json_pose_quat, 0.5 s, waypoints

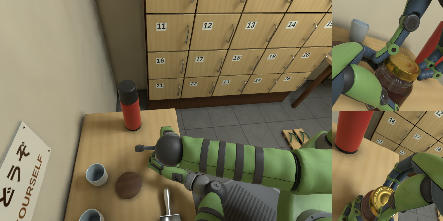R 596 218 98, -1 1 -100, 55 -83 -1, 59, tips 15 6 146, 23 79 144, 6 79 144. L 600 206 31, 69 -49 -53, -64 -75 -15, 71, tips 14 3 147, 23 -82 144, 6 -83 144. Camera 433 467 720, 35 -51 -78, -79 -61 5
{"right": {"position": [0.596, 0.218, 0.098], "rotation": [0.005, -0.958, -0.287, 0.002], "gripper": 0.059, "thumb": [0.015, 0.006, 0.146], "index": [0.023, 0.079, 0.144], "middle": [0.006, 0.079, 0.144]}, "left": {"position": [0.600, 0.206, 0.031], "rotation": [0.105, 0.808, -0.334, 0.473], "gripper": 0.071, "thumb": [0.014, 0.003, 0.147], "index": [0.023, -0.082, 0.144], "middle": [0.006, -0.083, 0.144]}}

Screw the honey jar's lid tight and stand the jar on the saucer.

{"right": {"position": [0.596, 0.217, 0.097], "rotation": [0.003, -0.958, -0.288, 0.001], "gripper": 0.068, "thumb": [0.015, 0.000, 0.146], "index": [0.023, 0.084, 0.144], "middle": [0.006, 0.084, 0.145]}, "left": {"position": [0.599, 0.207, 0.030], "rotation": [0.107, 0.810, -0.333, 0.471], "gripper": 0.055, "thumb": [0.017, -0.028, 0.150], "index": [0.021, -0.056, 0.139], "middle": [0.005, -0.069, 0.140]}}
